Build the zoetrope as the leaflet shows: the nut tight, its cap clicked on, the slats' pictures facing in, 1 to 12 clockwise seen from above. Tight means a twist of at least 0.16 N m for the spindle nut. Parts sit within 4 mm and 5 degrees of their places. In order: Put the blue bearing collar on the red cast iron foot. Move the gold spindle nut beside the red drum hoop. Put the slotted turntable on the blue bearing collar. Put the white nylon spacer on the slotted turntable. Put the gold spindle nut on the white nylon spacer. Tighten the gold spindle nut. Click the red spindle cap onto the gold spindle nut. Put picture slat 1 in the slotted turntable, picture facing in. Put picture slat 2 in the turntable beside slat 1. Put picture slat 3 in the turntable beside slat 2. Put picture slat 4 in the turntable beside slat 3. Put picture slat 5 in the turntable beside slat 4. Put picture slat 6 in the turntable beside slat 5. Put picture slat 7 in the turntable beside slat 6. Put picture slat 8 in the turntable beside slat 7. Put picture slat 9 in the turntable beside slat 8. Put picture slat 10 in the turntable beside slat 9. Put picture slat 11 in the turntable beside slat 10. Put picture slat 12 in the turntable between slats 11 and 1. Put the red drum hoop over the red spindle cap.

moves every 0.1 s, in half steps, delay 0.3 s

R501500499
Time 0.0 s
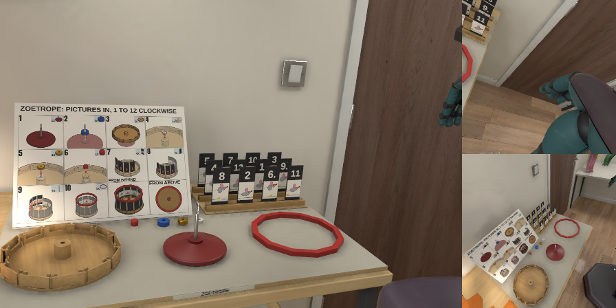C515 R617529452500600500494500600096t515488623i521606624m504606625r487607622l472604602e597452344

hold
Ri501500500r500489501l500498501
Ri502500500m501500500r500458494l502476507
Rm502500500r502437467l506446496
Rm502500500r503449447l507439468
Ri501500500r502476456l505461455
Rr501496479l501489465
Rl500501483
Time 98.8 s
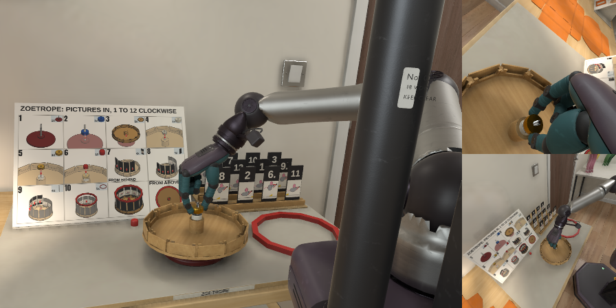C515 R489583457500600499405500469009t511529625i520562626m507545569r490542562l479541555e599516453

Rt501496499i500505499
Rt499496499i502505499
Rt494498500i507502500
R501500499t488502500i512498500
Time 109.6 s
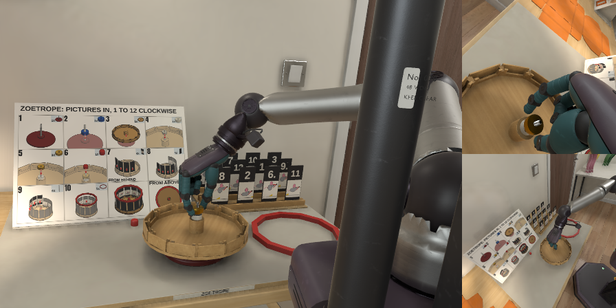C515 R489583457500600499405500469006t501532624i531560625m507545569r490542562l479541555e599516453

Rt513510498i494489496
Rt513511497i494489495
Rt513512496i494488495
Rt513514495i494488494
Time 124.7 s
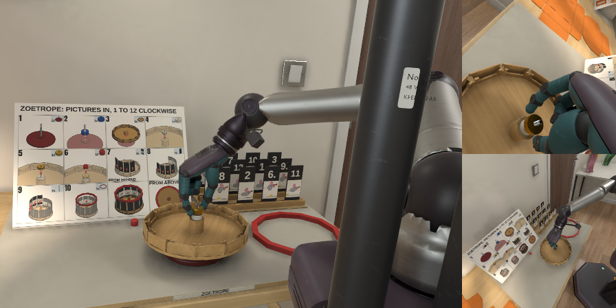C515 R489584457500600499405500469010t502529624i529564626m507545569r490542562l479541555e599516453

Rt508511499i494489497
Rt512514498i493486495
Rt514510499i494489496
Rt512509499
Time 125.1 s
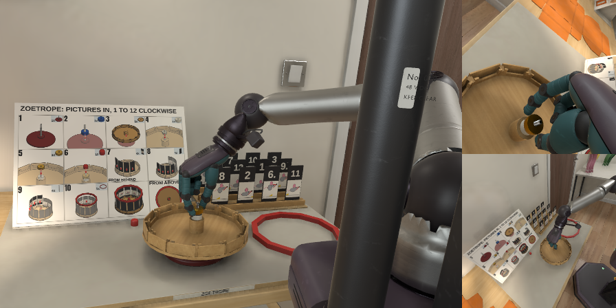C515 R489584457500600499405500469003t500533624i530559625m507545569r490542562l479541555e599516453

hold
Rt511509498
Ri495489496
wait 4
Rt508513497i495488495
Rt504506499i498494498
Rt498499500i502502500
Rt498496500i503504500
Rt502494500i500506500
Rt507493500i494507500
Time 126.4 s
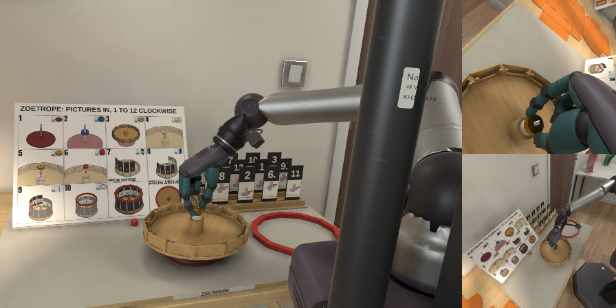C515 R489584457500600499405500469003t502533624i527559625m507545569r490542562l479541555e599516453

Rt512494500i488506500
Rt512496500i488504500
Rt499501500i501500500m500500501
Rt502500500i498501500m500499504r500499503l500500502
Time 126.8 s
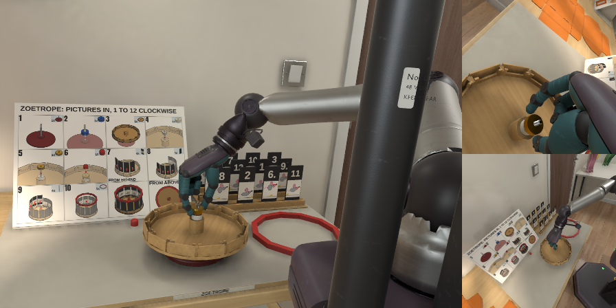C515 R489584457500600499405500469011t504528624i527565625m507545569r490542562l479541555e599516453

Rt502500501i497501500m500499505
Rt505505501i495499500r500499503l500499504
Rt502505500i498497500
Rt501506500i500495500
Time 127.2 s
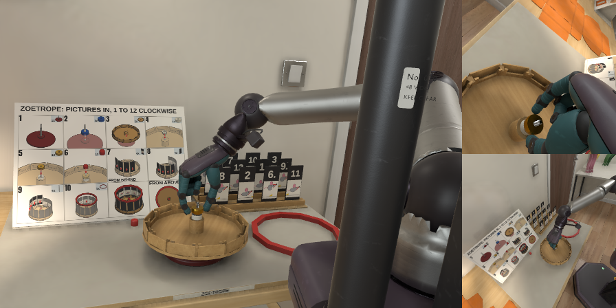C515 R489584457500600499405500469015t511526624i520568625m507544571r490541563l479541556e599516453

Rt500500499i500495500
Ri500495500
Rt500507498i500496498l500500499
Rt501514497i501491497m500500497r500500497l500500498
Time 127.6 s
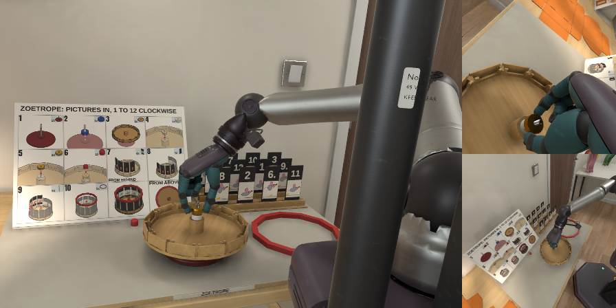C515 R489584457500600499405500469012t515528625i515566626m507544574r490540566l479540560e599516453

Rt502518496i502488496l501500497
Rm500500497r500500497
Ri502487496m500500497r500500497l501501498
Rm500500497r500500497l501500498
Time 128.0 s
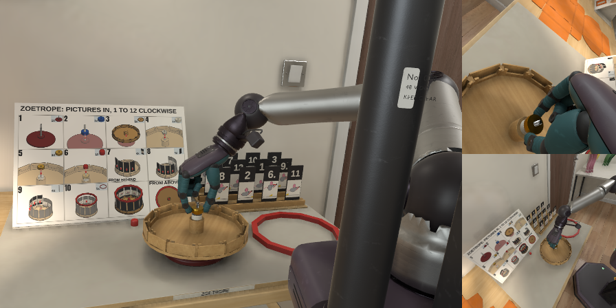C515 R489584457500600499405500469011t514528624i515564625m507544574r490540565l478540559e599516453

Rm500500497l500500498
Rm500500497r500500497l500500498
hold
Rm500500497r500501497l500501498
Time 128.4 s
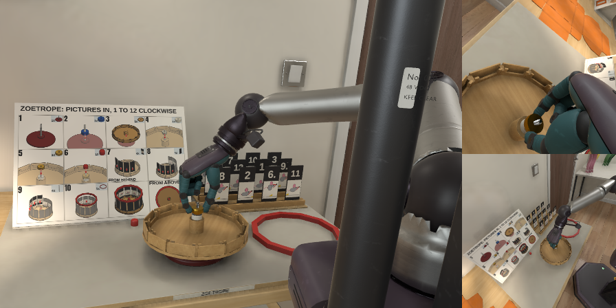C515 R489584457500600499405500469010t514529624i515564625m507544570r490540561l479540556e599516453

hold
Rm500500497l500501498
hold
Rm500501498r499501499
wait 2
Rr500502499l500501499
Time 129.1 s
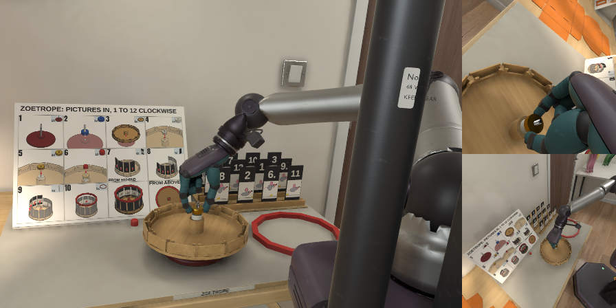C515 R489584457500600499405500469011t514529624i515564625m507545563r490542556l478541552e599516453

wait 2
Rt501509498i501491498m500500501r500499501l500499501
Rt500497500i500503500m500500502r500498502l500499502
Rt499495500i502505500m500500503r500499503l501499503
Rt494497500i507503500m500500503r500499503
Rt488502500i511499500l501500502
Rt485507500i513494500m500500502r500500502
Rt489509500i509492500l500500501
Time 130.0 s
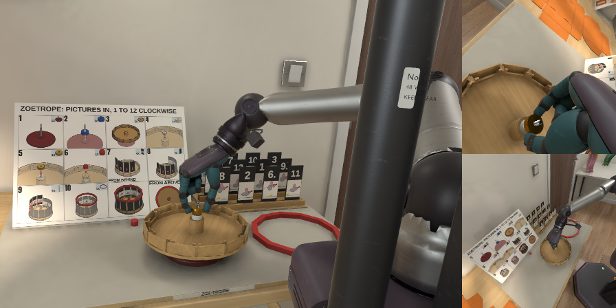C515 R489584457500600499405500469015t514526625i516566625m507545565r490541558l478541553e599516453

Rt498510500i502491499m500500502r500500501
Rt508513499i495488497l500500501
Rt513515498i493486495r500500501
Rt514509499i494489496
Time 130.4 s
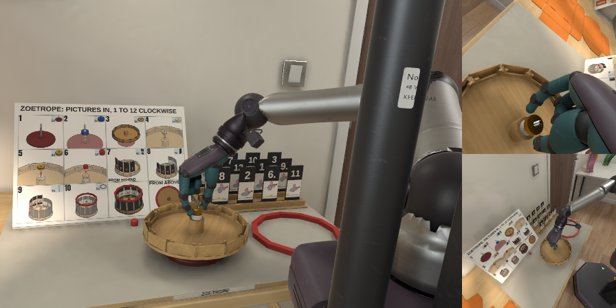C515 R489584457500600499405500469009t499530625i530563625m507545567r490541560l478541555e599516453

hold
Rt513508498i493490496
Rt513510497m500500501
Rt514510497i493489495l501499501
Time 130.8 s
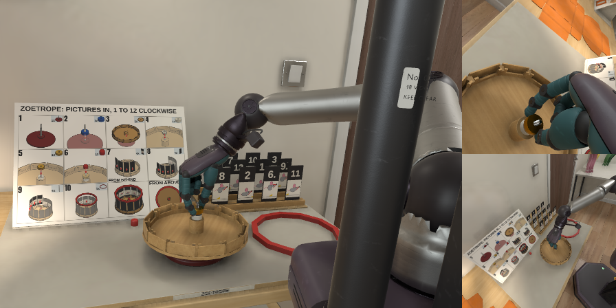C515 R489584457500600499405500469001t502535625i528558625m507545569r490541561l478541556e599516453

Rt515512496i494489495
Rt515513496i494488495r500500501
Rt516514496
hold
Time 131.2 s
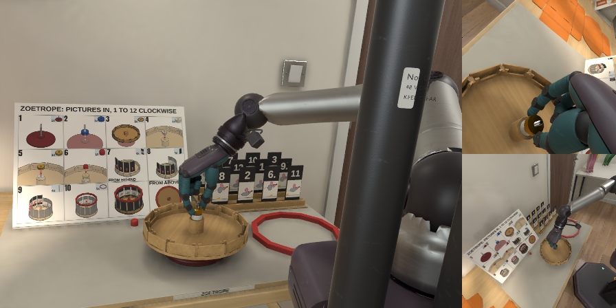C515 R489584457500600499405500469005t503533624i524560625m507545569r490541562l478541556e599516453

Rt510496501i498503500
Rt509493500i498506500
Rt508492500i499506500
Rt500497500i503504500
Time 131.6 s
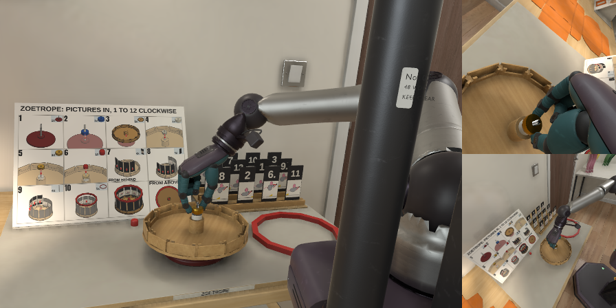C515 R488584458500600500405500469006t507532624i516562625m507545569r490541562l479540557e599516453

R501500499t490501500i509500500
Rt484505500i514495500
Rt485508500i513492500
Rt493509500i506491499
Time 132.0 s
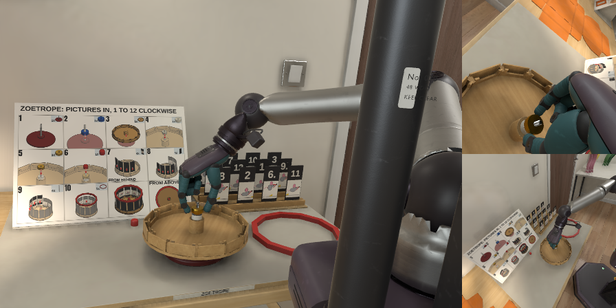C515 R489584457500600499405500469017t515525624i516568625m507545569r490541562l479540557e599516453

Rt504512500i498489498
Rt512515499i493486496
Rt514509500i493489497
Rt513508499
